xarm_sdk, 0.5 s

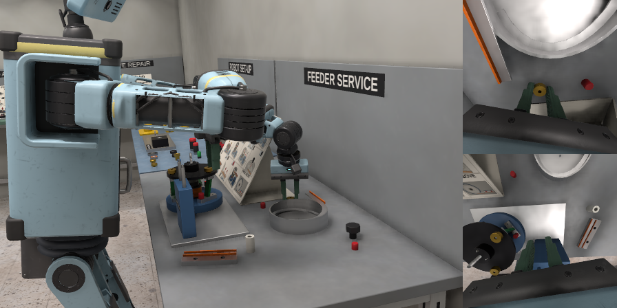R 321 -40 182, -1 1 -100, 17 -99 -1, 23. L 570 31 23, 6 13 -99, -93 37 -1, 25. Base. Camera 101 -1165 494, 23 94 -24, 97 -25 -6
right.set_servo_cartesian([321.4, -40.4, 182.2, -179.5, 0.6, 9.7])
right.set_gripper_position(176)
left.set_servo_cartesian([570.2, 31.0, 22.6, -179.7, 8.1, -111.5])
left.set_gripper_position(194)
base.move(0.0, 0.0, 0.0)

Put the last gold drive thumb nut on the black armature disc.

right.set_servo_cartesian([321.2, -40.0, 182.2, -179.5, 0.6, 9.7])
left.set_servo_cartesian([533.8, 5.3, 22.5, -179.7, 8.0, -111.5])
left.set_gripper_position(5)
